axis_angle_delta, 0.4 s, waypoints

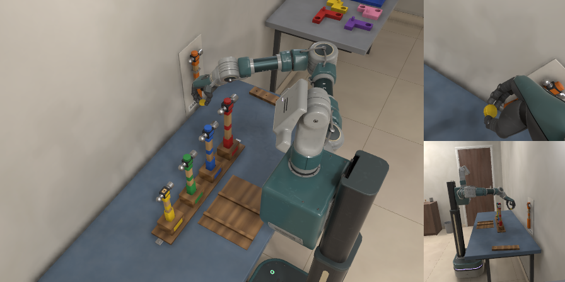R 581 -285 245, 5 0 -100, 100 -1 5, 19, tips 15 29 124, 24 63 125, 6 63 125, -10 42 56, -22 41 51. Base. Camera -132 639 1304, 40 -54 -74, -83 -55 -4

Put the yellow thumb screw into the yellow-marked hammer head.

position: -0.6 10.2 1.9; rotation: -0.01 0.01 1.00 14.2; gripper: 0.4; thumb: 0.1 1.0 -0.3; index: -0.1 -0.5 -0.1; middle: 0.0 -0.5 -0.2; ring: 0.0 0.0 0.0; little: 0.1 0.0 0.1
base: 0.0 0.0 0.0
